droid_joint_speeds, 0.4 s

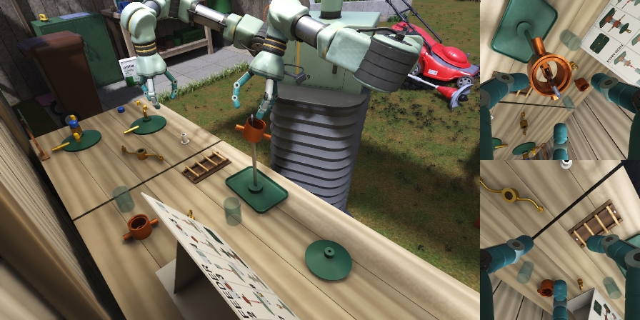R joints -18 113 23 109 -101 105 84, 378 -453 271, 0 0 -100, 0 100 0, 69, tips 0 -43 146, 37 21 146, -37 21 146. L joints 101 1 -73 119 -144 127 112, 384 -100 300, 42 -18 -89, 71 67 20, 80, tips 0 48 146, 42 -24 146, -42 -24 146. Torso joints 395. Base. Camera 1000 211 663, -68 -41 -61, -47 88 -7

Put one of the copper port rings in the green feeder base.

[0.01, -0.01, -0.01, 0.00, -0.01, 0.00, -0.01, 0.51, 0.000, 0.000, 0.000, 0.000, 0.000, 0.000, 0.000, 0.000, 0.000, -0.21, 0.21, -0.29, 0.44, -0.32, -0.52, 0.59, 0.44, 0.000, 0.006, 0.001, 0.008, -0.006, 0.002, -0.008, -0.006, 0.001, 0.001, 0.000, 0.000, 0.000]
